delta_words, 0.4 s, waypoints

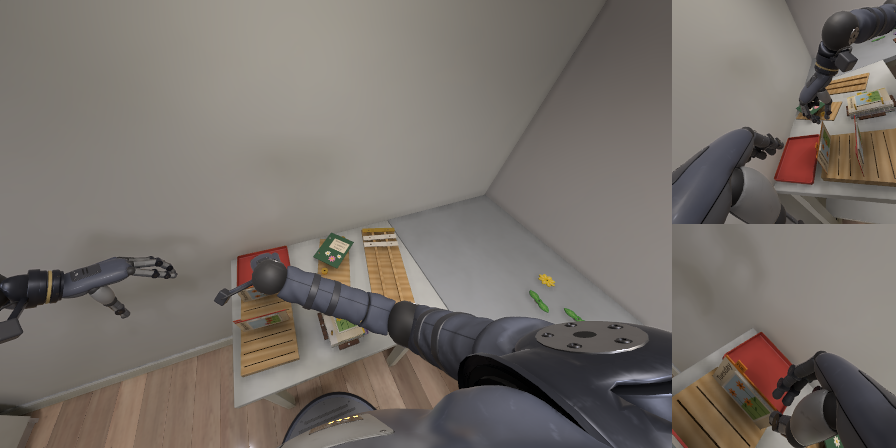R -207 607 328, -2 100 5, -50 -6 86, 12, tips 15 33 124, 24 60 125, 6 60 125, -10 41 66, -21 39 60. L -435 490 234, 23 97 8, -64 21 -74, 96, tips 15 12 123, 21 -106 124, 4 -106 125, -13 -107 122, -28 -104 102. Base. Camera 771, 0 74 68, 100 0 0

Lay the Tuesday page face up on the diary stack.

R left 39 down 12 away 15 tipaway 1 cw 14 tipleft 1 open 1t500500500i500501500m500500500r500500500l500500501 L tipaway 0 B500500500
